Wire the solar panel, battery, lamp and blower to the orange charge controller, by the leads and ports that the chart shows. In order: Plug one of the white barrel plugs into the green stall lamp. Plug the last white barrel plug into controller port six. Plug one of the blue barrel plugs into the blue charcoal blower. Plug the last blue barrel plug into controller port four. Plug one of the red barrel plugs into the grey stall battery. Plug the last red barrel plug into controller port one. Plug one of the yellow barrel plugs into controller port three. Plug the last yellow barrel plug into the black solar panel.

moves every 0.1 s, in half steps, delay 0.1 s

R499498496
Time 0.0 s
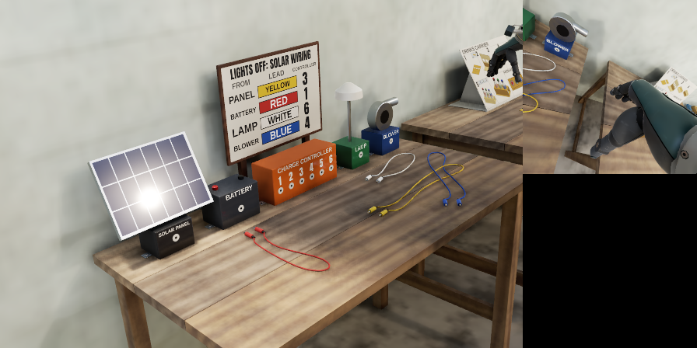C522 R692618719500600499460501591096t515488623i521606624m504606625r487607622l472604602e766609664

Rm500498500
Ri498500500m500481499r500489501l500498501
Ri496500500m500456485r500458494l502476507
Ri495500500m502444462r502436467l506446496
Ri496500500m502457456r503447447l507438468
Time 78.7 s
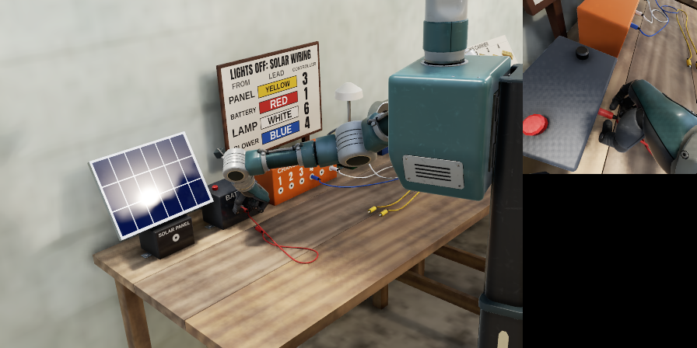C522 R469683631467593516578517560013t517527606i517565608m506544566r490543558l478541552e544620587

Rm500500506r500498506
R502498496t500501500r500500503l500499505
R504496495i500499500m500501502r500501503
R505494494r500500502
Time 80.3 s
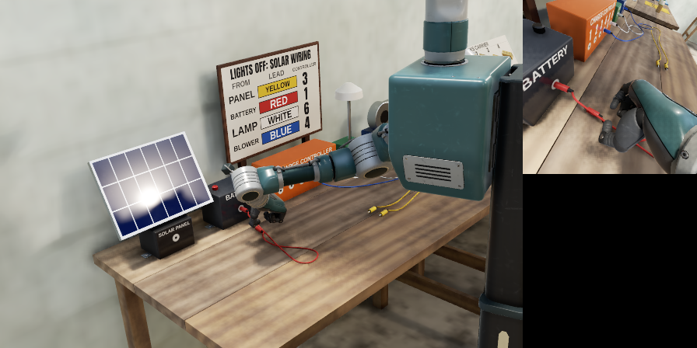C522 R481682609478594527578500563012t518528606i517566608m506543574r490540566l478539560e553628586

hold
R506498505
R512500516500502500500
R523504530500504500500
R527506540500506500500
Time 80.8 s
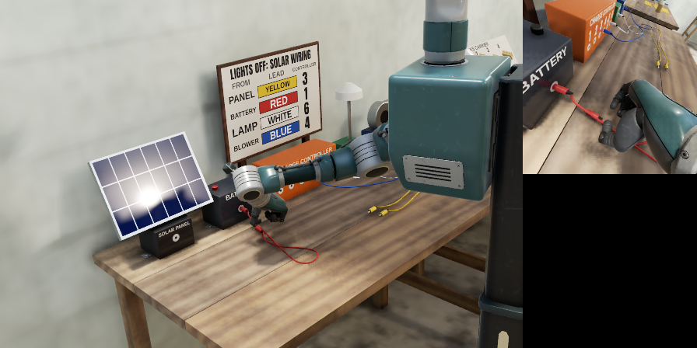C522 R482682611478594527578500562012t518528606i517566608m506543574r490540566l478539560e554628587

R524514539
R515520534502504499500
R503526520e493496500
R490524507
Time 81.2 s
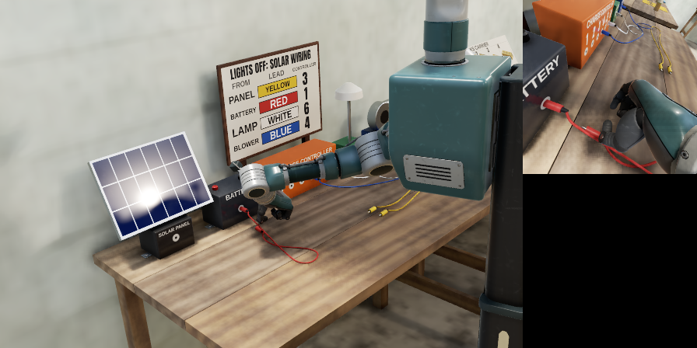C522 R487685619480594528580500560012t518528606i517566608m506543574r490540566l478539560e557628589

R478516491500500500500
R473508480
R472504476
R476506478
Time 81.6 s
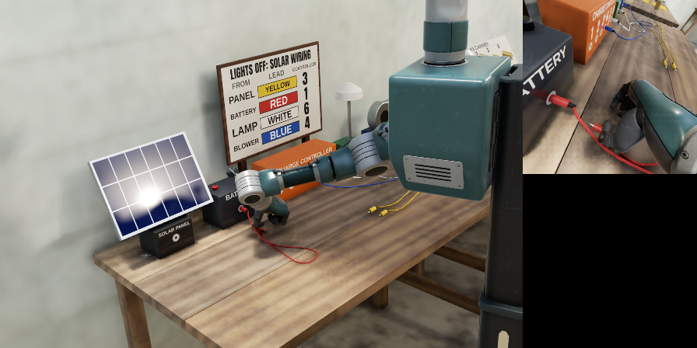C522 R483689619480594528580499559012t518528606i517566608m506543574r490540566l478539560e552628586

R482510483
R490516490
R496516495
R500514497
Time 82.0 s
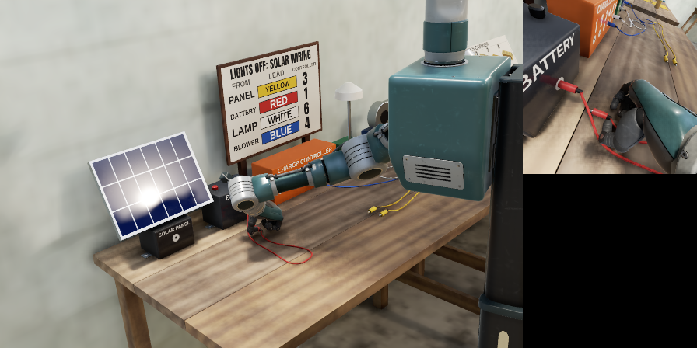C522 R479691616480594528580499559012t518528606i517566608m506543574r490540566l478539560e548628583

R500510497
R499506496
hold
hold
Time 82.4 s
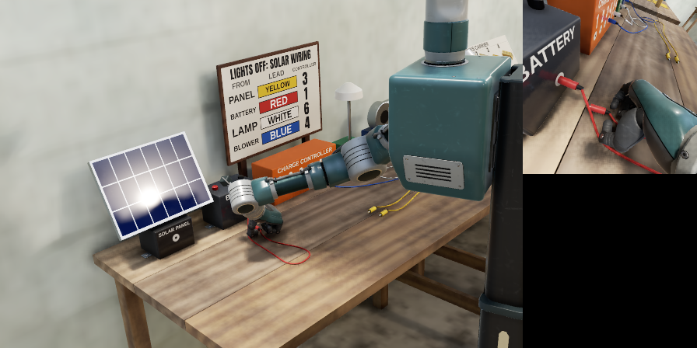C522 R479693616480594528580500559012t518528606i517566608m506543574r490540566l478539560e547628582

R498500504500498500500t499499501
R495496514500494500500i500501500
R493496520500492500500
R491496522500492500500
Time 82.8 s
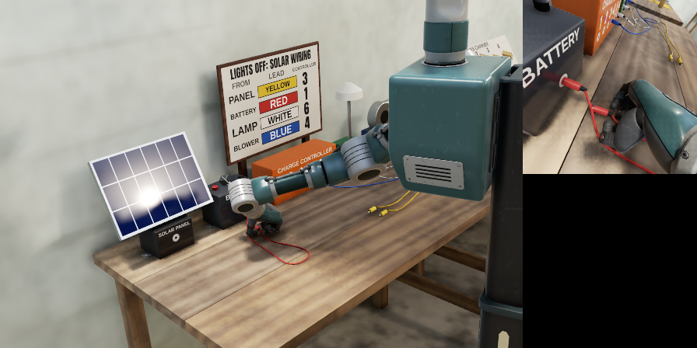C522 R478693618479594527579500562013t517528607i517566608m506543574r490540566l478539560e547628582

R495500514
R498502504i500499500
hold
hold
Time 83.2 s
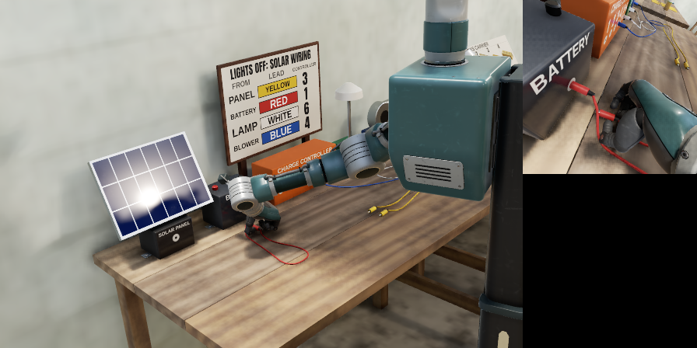C522 R477693621478594526577500564013t517528606i518567608m506543574r490540566l478539560e547627583

R500504497t500502500i500498500
Rt501505500i501495500
hold
R503502498i500495500
Ri500495500
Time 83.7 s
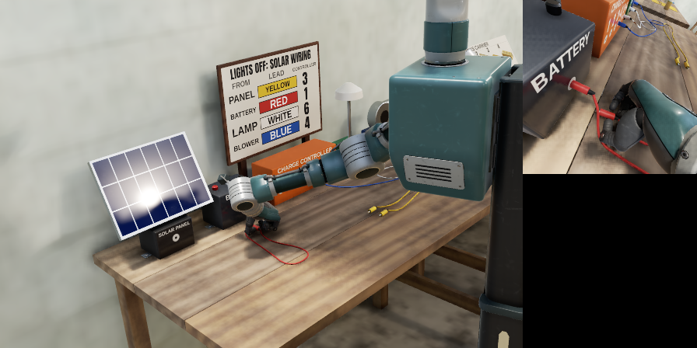C522 R477693620478594526577500564008t518530606i518562608m506543574r490540566l478539560e547627583

Rt500502500i500495500
Rt500502500i501495500
R503500498t499503500i500495500
R503496498t499501499i500498499
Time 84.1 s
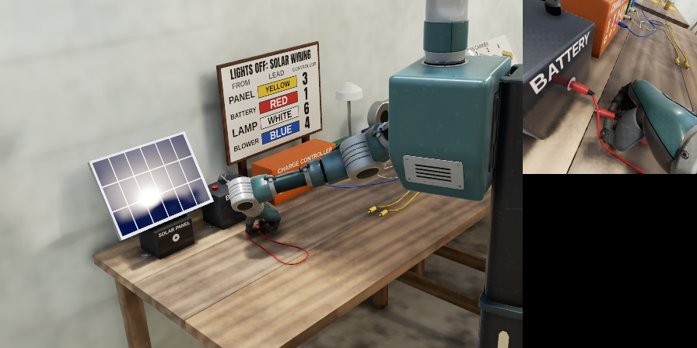C522 R477693620478594527577500564003t518533606i518557608m506543574r490540566l478539560e547627583

R502492496t500506497i501495497m500500498r500501498l501501498
R509488496t501508496i502492495m500500497r500500497l501501497
R515484496t501505498i501495498m500500497
R528482501i500496499m500500497r500500497l501500497
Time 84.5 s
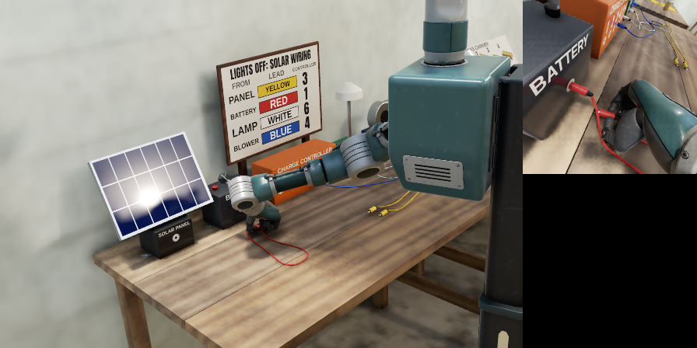C522 R477692620478594526577500564001t517534606i519556607m506544572r490540565l479539558e548627583

R538480504m500500497r500500497e539498528
R551472514m500500497l500500498
R558462527498500501500m500500497r500500497l500500498
R563450540496500505500i501495497m500500497l500501498
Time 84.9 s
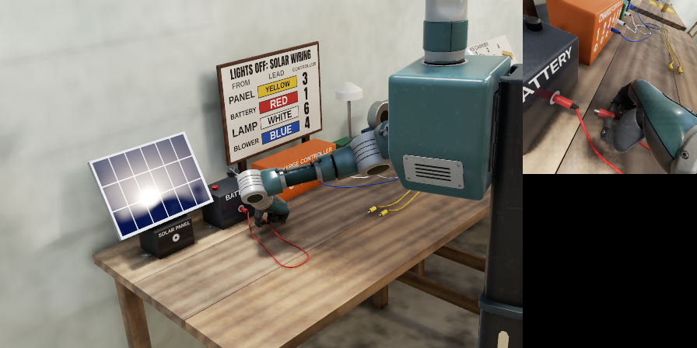C522 R485688622478594527577500564001t518534606i518556609m507544569r490540561l479539555e556627589

R567446552493500508500t500505498i501494497m500500497r500501497l500501498
R572456563490498510500t500506497i501493496m500500497l500501498e590474553
R574474569490498513500t500505498i501494497r500501498e592472546
R567502570491498512500t500504498i501496498m500501498r500501499l500501499e578480531
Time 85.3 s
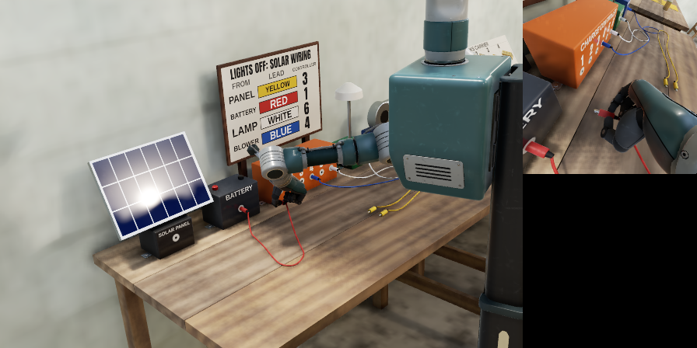C522 R498678632473594522577507564001t518534606i519556608m507544565r490541558l479540553e573624600

R551520564493498510500m500501499e555486516
R524528555495500506500m500501500r499502500
R498520547497500502500
R486514531498500501500t501505498i501495497r500501499
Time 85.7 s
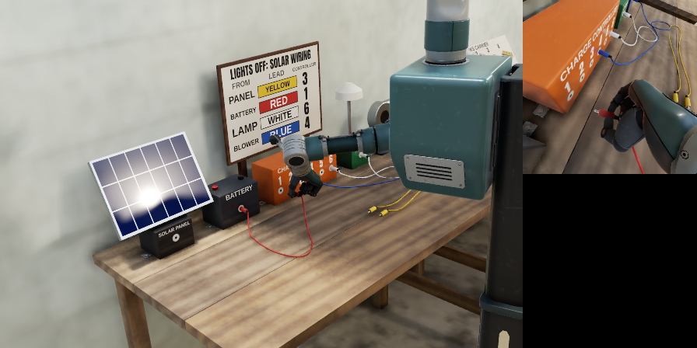C522 R509681646466593517575516564001t518534606i519556608m507545563r490542557l478541552e585621604

R484506519t501506497i501494496m500500499
R493502508t501505497i501495497
Rt500504498i500496498
Rm500500501
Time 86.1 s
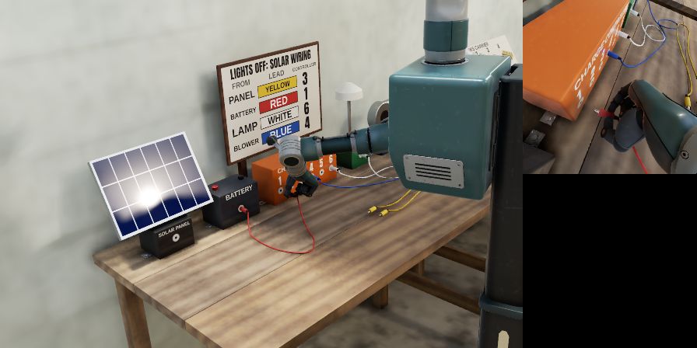C522 R506683651466593516575517564001t518534606i519556608m507545563r490543557l478541551e581621604

hold
R499498498
R495498504500502500500
R490498510499504498500
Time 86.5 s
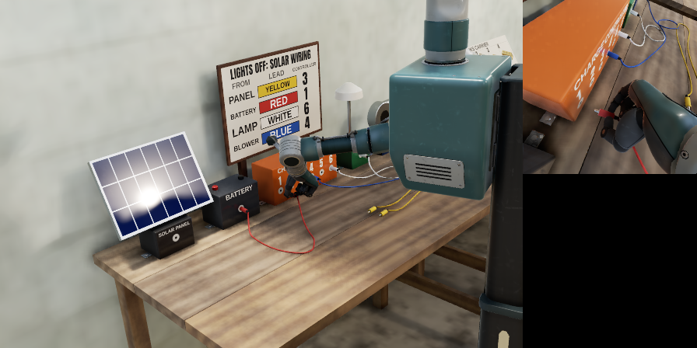C522 R506683651466593516575517564001t518534606i518556608m507545564r490543557l478541551e581621603

R488498514499506498500
R490496513499508498500
R490496510
R492496509
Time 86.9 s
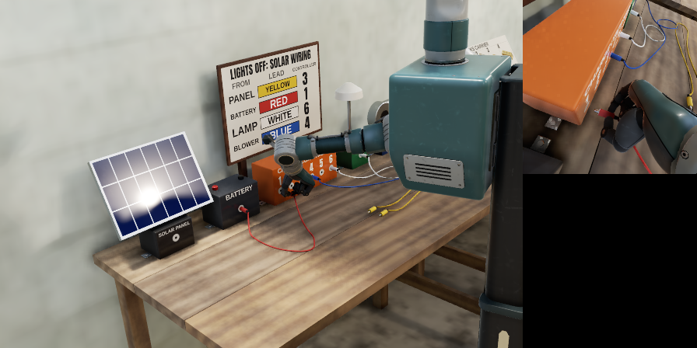C522 R504683654467593516578517561001t518534606i518556608m507545564r490543557l478541551e576621603

R492498509500502500500
R493498508
R492498506
R495498506
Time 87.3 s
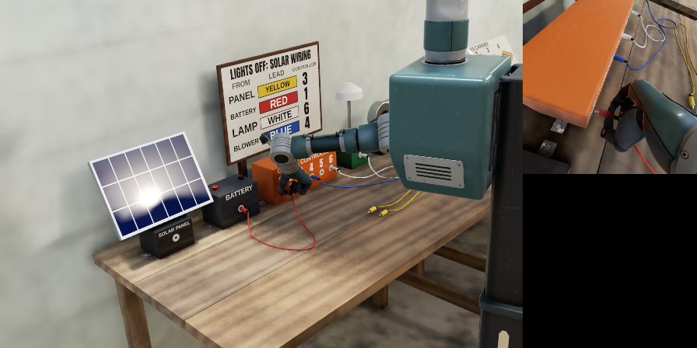C522 R502683656468593516579517559001t518534606i518556608m507545564r490543557l478541551e573620603

hold
Rt501504498r500500501
Rt502505497i501495497r499500500
Rt502506497i501494497m500500499
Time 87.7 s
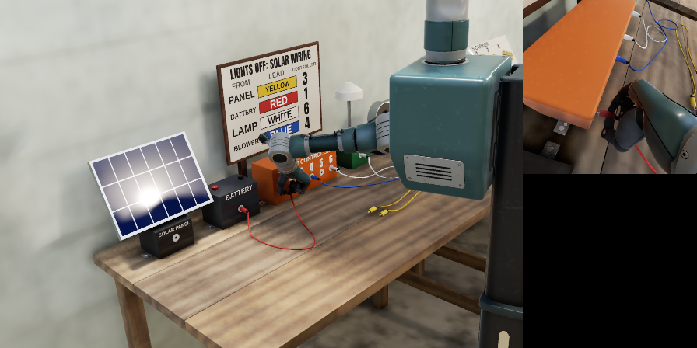C522 R501683657468593516579517559001t517534606i518556608m507545564r490543557l478541551e572620602

R499498498t502509496i502492496
Rt503514492i503487492m500500501
R497498500t503519488i504482488m500500501
R496498501t503520488m499500500
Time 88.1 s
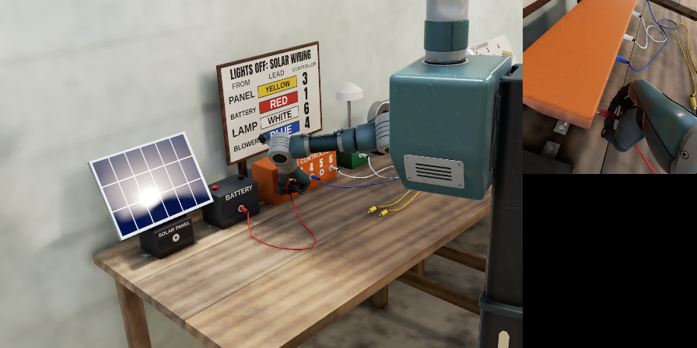C522 R501683657468593516579517559001t517535606i519556608m507545563r489543557l478541552e572620602

R495498504i504482488m500500499
R492498506r500501499
R492498509l500500499
R492496509
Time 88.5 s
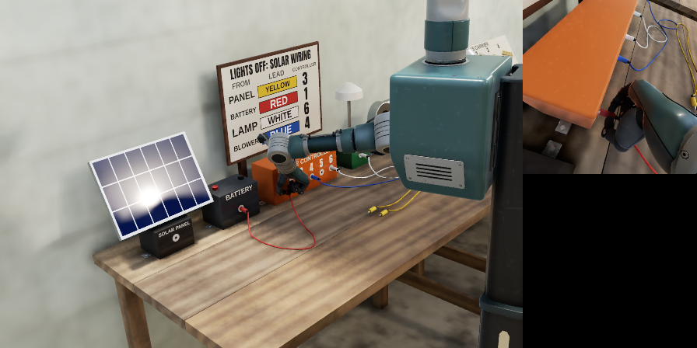C522 R500683658468593516579517559000t517535606i519556608m506545563r489543557l478541551e570620602

R490496510
R492496509
R492496509
hold
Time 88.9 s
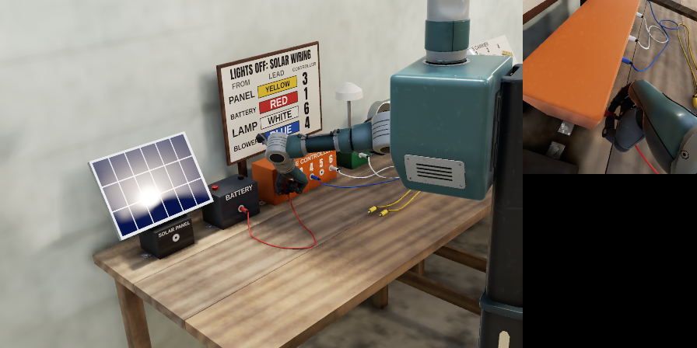C522 R499683659468593516579517559000t516536606i519556608m507545563r490543556l478541551e569619602

hold
hold
R500498500
R505498494
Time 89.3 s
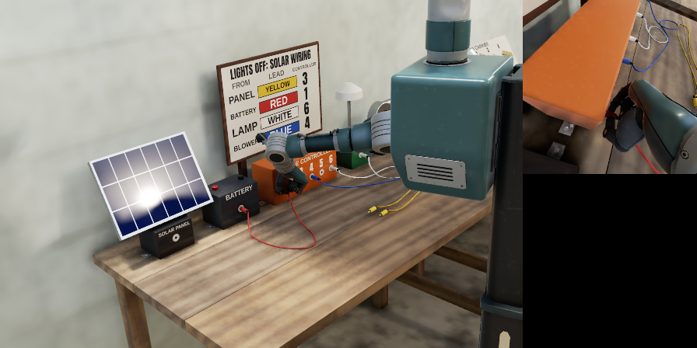C522 R499683659468593516579517559000t515536606i518556608m507545563r490543556l478541551e568619602

R506498491
hold
R505498494t504516491i503485491m500501499r500500499
Rt503511494i502489494m500501498l500501499
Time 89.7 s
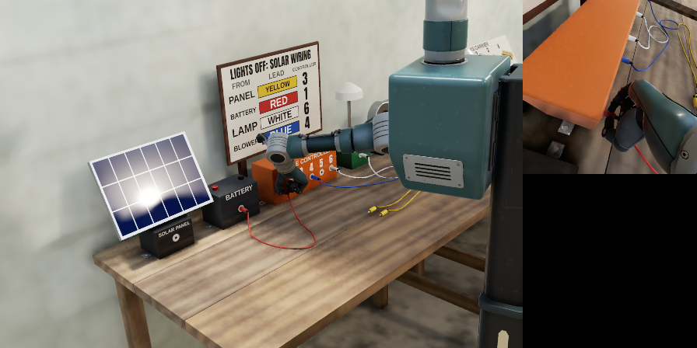C522 R499683659468593516579517559000t517536606i519556608m507545563r490543556l478541551e570620602

Rt503510495i502490495l500501500
Rt503512493i502488493m500500499
Rt502510494i502490494m500500501
R502498496t500504498i499496498m500500501
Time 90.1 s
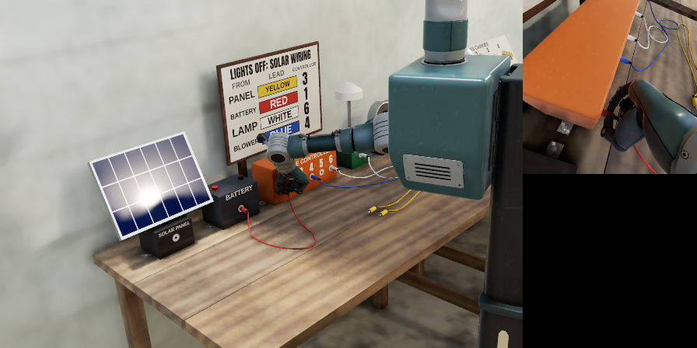C522 R500683658468593516579517559001t519535606i521556609m507546561r490543555l477542550e570620602

Rt499500500i498500500
Rt499499500i499501500
Rt500498500i500502500
R502498496t499497499i499503499
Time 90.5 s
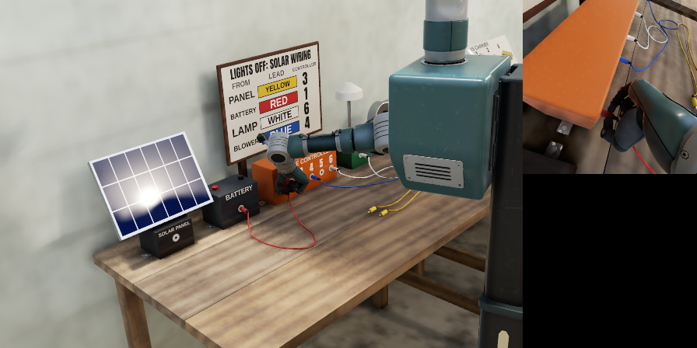C522 R500683658468593516579517559003t518534607i519557609m507546562r490543555l477542550e571620602

Rt500494500i499507499m500499501r500499502l500499501
Rt499492500i499509499m500498506r501497503l500499502
Rt500496500m500498507r500499505l501498505
Rt500499500i500503500m500499509r500497505l501498506
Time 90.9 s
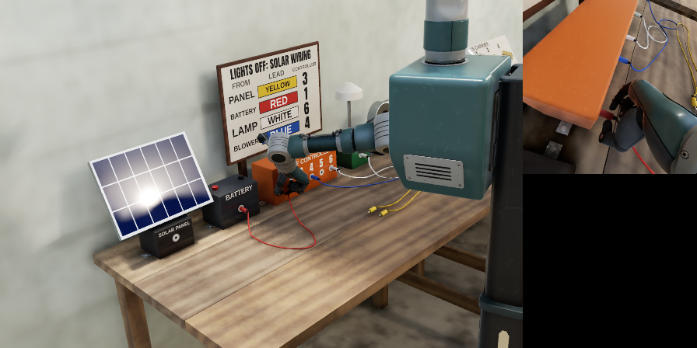C522 R500683658468593516579517559013t517526606i518565608m507544566r490541558l477541552e571620602

Rt500502500r500499506l501499504
Rm500500504
R502496496m500500502r500501503l501500502
R502494493r500500502
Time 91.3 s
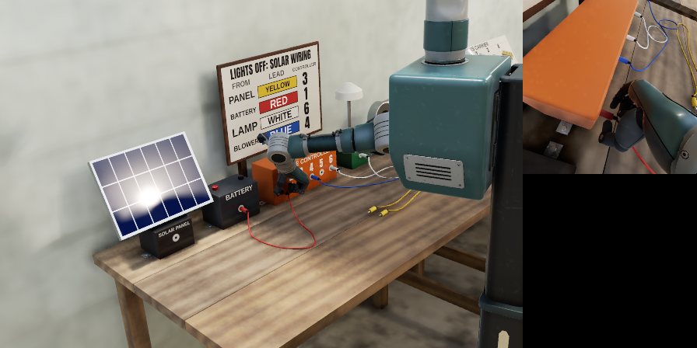C522 R500683658468593516579517559013t517527606i518566608m507543573r490540564l478540557e571620602

R506490491r500500502
R510482487l500500501
R515472484500498500500
R525462476500492500500l500499501e543490518
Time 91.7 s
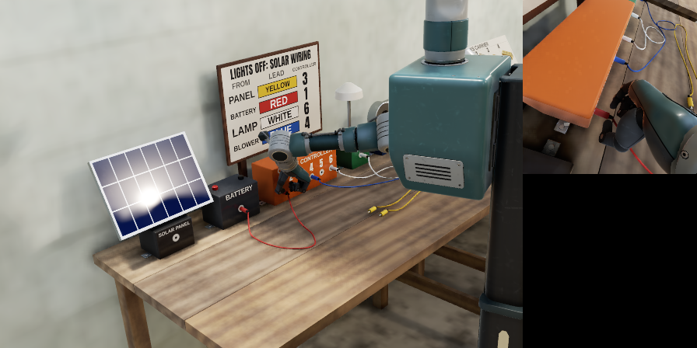C522 R502680656468593517579517559012t517528606i518566608m507543574r490540566l479540559e573620603

R534460472502482499500e561484522
R545468476502468499500
R552476479502454499500
R557482482503444498500
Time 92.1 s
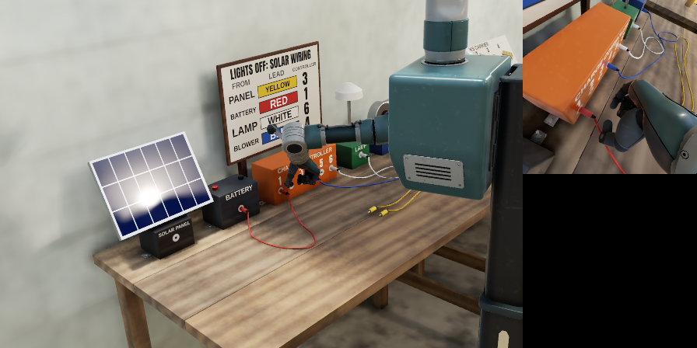C522 R509674652466593512568516572012t517528606i518566608m507543574r490540566l478539559e585617607

R560486480503438498500
R563490480503438498500
R564490479504438499500
R567492480504438499500
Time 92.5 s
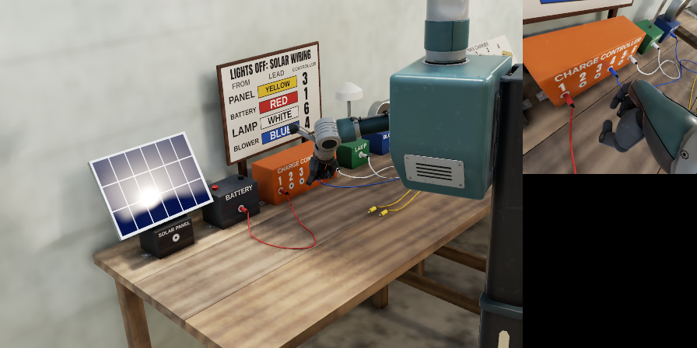C522 R521671648465594499532513594012t517528606i518566608m507543574r490540566l478539559e608609609

R572494479504438499500
R578496477506438501500
R584502475504438502500
R591508472504440502500
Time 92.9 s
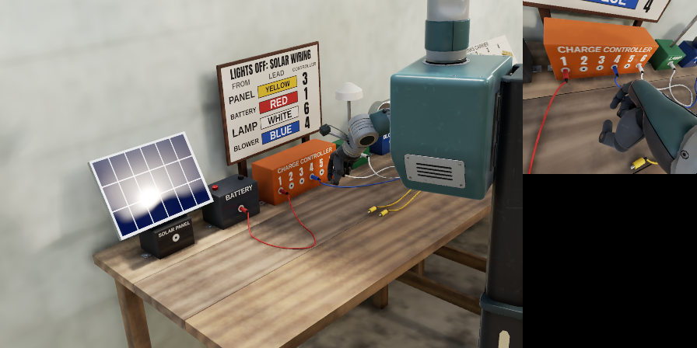C522 R536670643468594488488509599012t517528606i518566608m507543574r490540566l478539559e627591609

R594514472507444502500
R582514476505456504500
R564516479502468503500
R554516482502476503500
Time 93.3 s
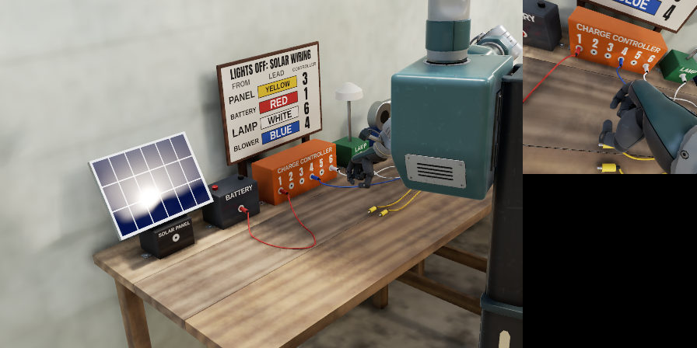C522 R554673638472594481454505589012t517528606i518566608m507543574r490540566l478539559e636572607

R551514482502478503500e517488490
R544512485501482502500e520496487
R533510488501488502500
R527510490502492499500
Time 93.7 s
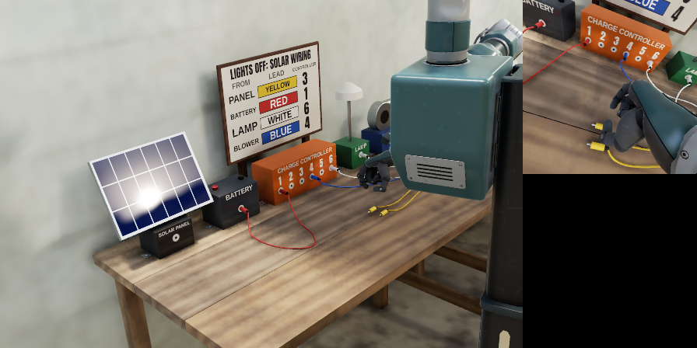C522 R564676635474594478442503581012t517528606i518566608m507543574r490540566l478539559e639568605

R521506492503494500500
R521506492503494500500
R521504494501494502500
R521504492500492500500
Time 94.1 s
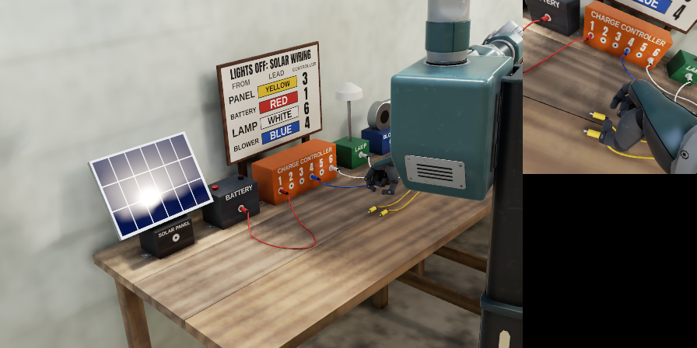C522 R569678634474594478438501579012t517528606i518566608m507543574r490540566l478539559e643569602

R521504492502492499500
R522506489503494500500
R525508486501494502500
R529510486501494502500
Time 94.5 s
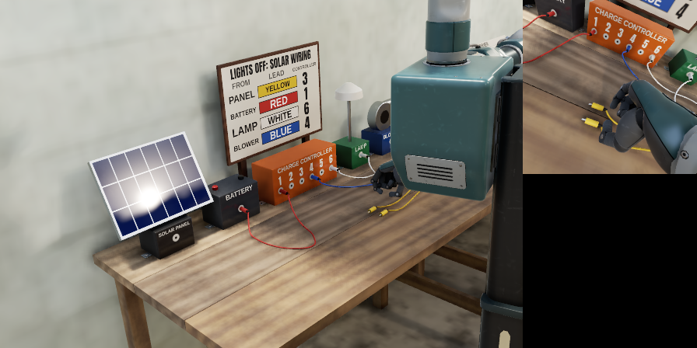C522 R574680632475594478435501576012t517528606i518566608m507543574r490540566l478539559e648573597

R523508490501494502500
R511502494
hold
hold
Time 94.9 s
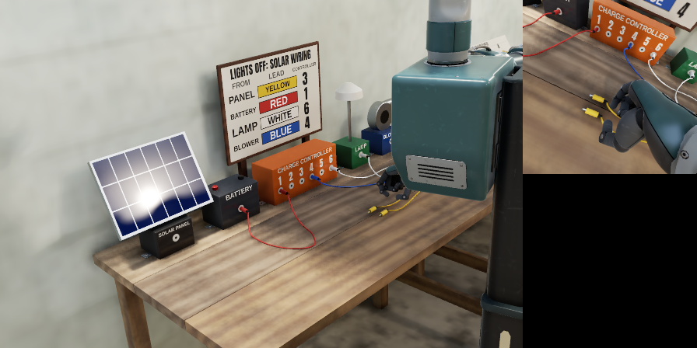C522 R578681631475594477432500573012t517528606i518566608m507543574r490540566l478539559e653578592

hold
hold
R498496497
R496496498
hold
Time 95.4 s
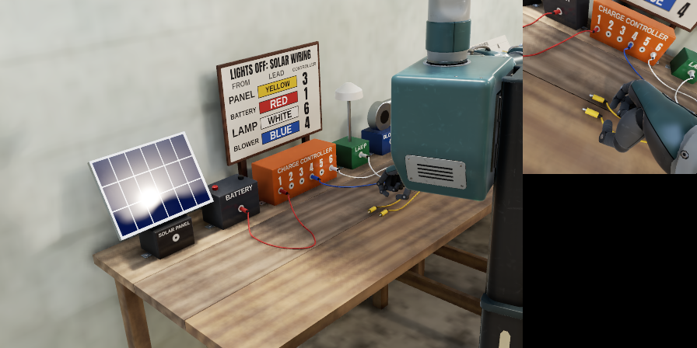C522 R577681631475594477432500573012t517528606i518566608m507543574r490540566l478539559e653578592

hold
hold
hold
Re495494506
hold
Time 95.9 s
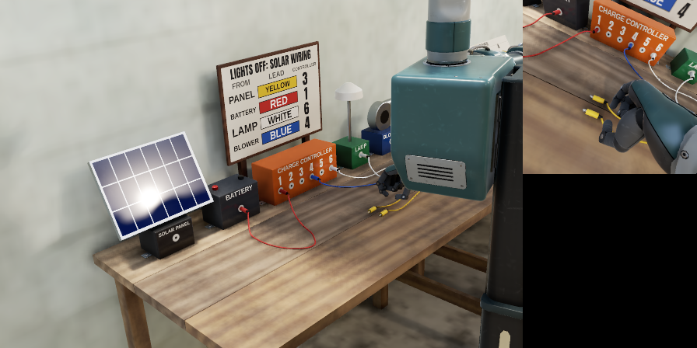C522 R577681631475594477432500573012t517528606i518566608m507543574r490540566l478539559e653578592

hold
Re496496505
hold
hold
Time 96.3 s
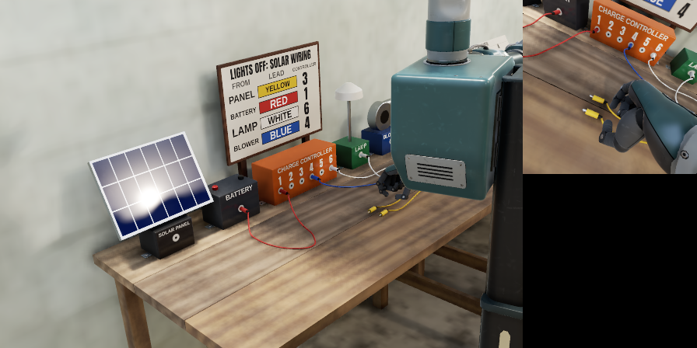C522 R577681631475594477432499573012t517528606i518566608m507543574r490540566l478539559e652576593

Re495496506
hold
hold
Re495496506
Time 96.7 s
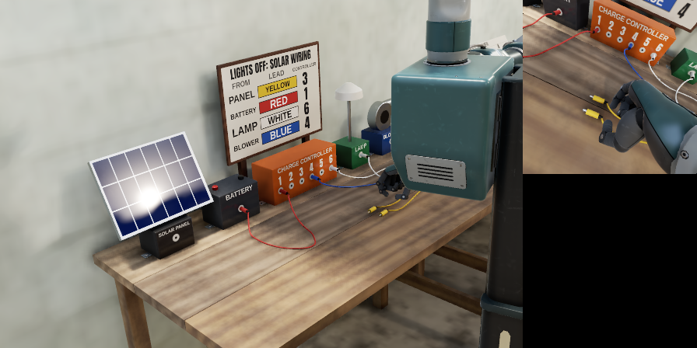C522 R577681631475594477432500573012t517528606i518566608m507543574r490540566l478539559e651575594

R500498497
hold
Re495496506
hold
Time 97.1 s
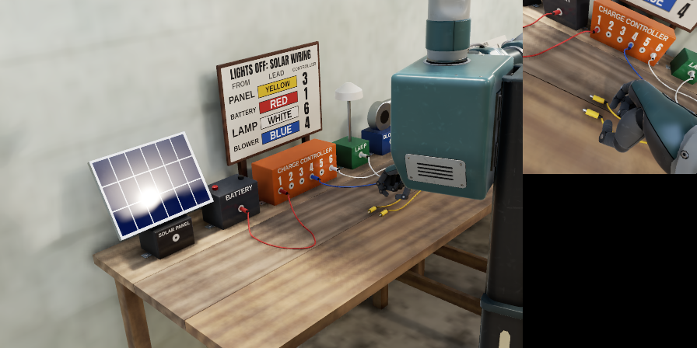C522 R577681631475594477432500573012t517528606i518566608m507543574r490540566l478539559e651574595

hold
hold
Re493494510
hold
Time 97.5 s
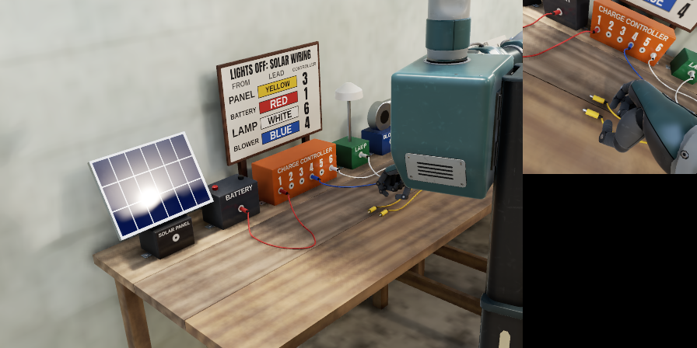C522 R577681631475594477432499573012t517528606i518566608m507543574r490540566l478539559e650574596

hold
hold
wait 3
R500500497
hold
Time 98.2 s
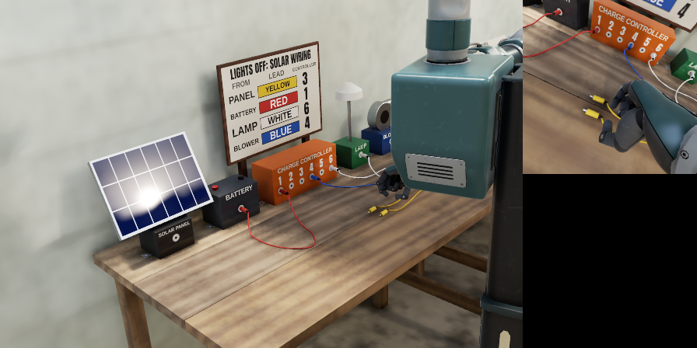C522 R577681631475594477432500573012t517528606i518566608m507543574r490540566l478539559e649573596

hold
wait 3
R499500496
hold
R492506493
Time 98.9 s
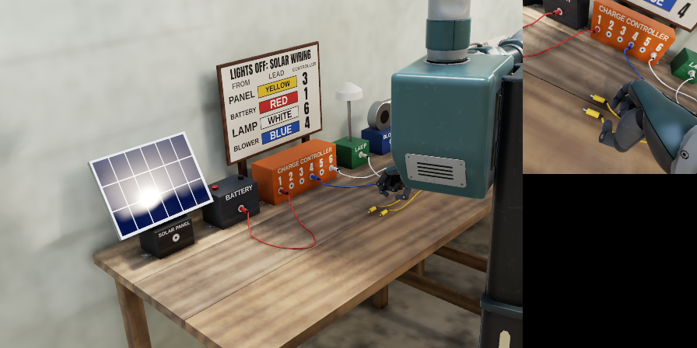C522 R577681631475594477432499573012t517528606i518566608m507543574r490540566l478539559e649573596

R486514491497500500500e482506519
R478526487e462504536
R474538482
R480542483e446506545
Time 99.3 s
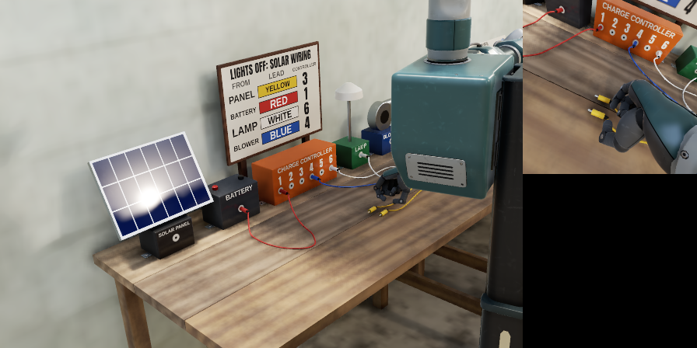C522 R574685629475594476432501573012t517528606i518566608m507543574r490540566l478539559e647574599

R486538488e448506541
R497530490502500499500e460506527
R500518490e480506513
R501510492e489506508
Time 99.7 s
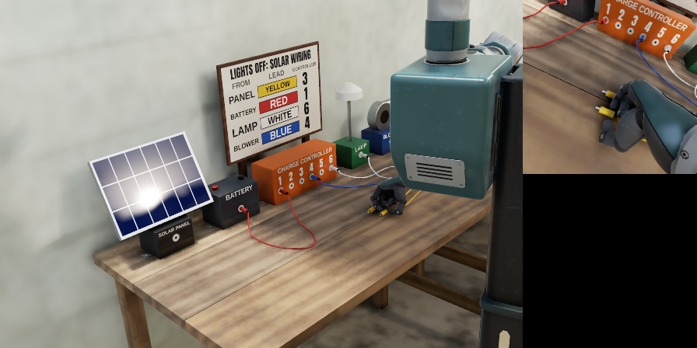C522 R572692627475594476432500573012t517528606i518566608m507543574r490540566l478539559e638575606

R501506494e494504505
hold
hold
hold
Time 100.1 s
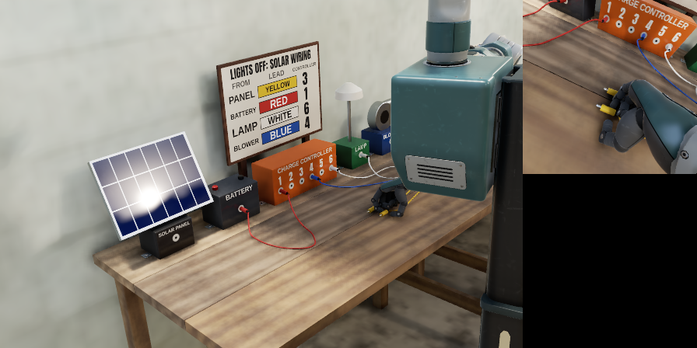C522 R573693627475594476432500573012t517528606i518566608m507543574r490540566l478539559e637576606

Rt500502501i500497500
R499504496t500505501i500495500
hold
R499502496i501495500
Ri501495500
